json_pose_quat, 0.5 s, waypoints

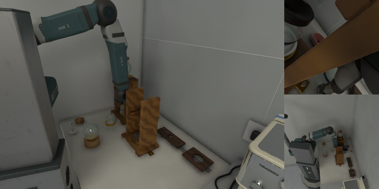R 221 -496 31, -8 -14 -99, 44 -89 9, 62, tips 15 7 125, 21 83 125, 4 83 125. Base. Camera -520 -253 540, 87 -28 -41, -29 -96 4
{"arm": {"position": [0.221, -0.496, 0.031], "rotation": [0.060, 0.972, 0.222, -0.055], "gripper": 0.062, "thumb": [0.015, 0.007, 0.125], "index": [0.021, 0.083, 0.125], "middle": [0.004, 0.083, 0.125]}, "base": [0.000, 0.000, 0.000]}

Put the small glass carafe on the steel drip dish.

{"arm": {"rotation": [0.057, 0.972, 0.222, -0.056], "gripper": 0.039, "thumb": [0.016, 0.019, 0.124], "index": [0.021, 0.073, 0.124], "middle": [0.004, 0.076, 0.125]}}
